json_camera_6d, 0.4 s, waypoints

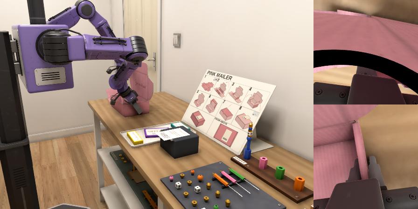R -101 35 1393, 49 74 45, 46 22 -86, 16. L -215 -87 1556, -1 96 30, 47 26 -84, 0. Base. Camera 474, 0 -95 -30
{"right": {"position": [-0.101, 0.035, 1.393], "rotation": [0.739, -0.631, 0.235, 0.460, 0.217, -0.861], "gripper": 0.016}, "left": {"position": [-0.215, -0.087, 1.556], "rotation": [0.885, -0.133, 0.446, 0.465, 0.265, -0.845], "gripper": 0.000}, "base": [0.000, 0.000, 0.000]}

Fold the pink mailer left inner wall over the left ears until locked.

{"right": {"position": [-0.100, 0.038, 1.393], "rotation": [0.733, -0.639, 0.232, 0.460, 0.216, -0.861], "gripper": 0.015}, "left": {"position": [-0.240, -0.122, 1.603], "rotation": [0.861, -0.334, 0.383, 0.475, 0.263, -0.840], "gripper": 0.066}, "base": [0.000, 0.000, 0.000]}
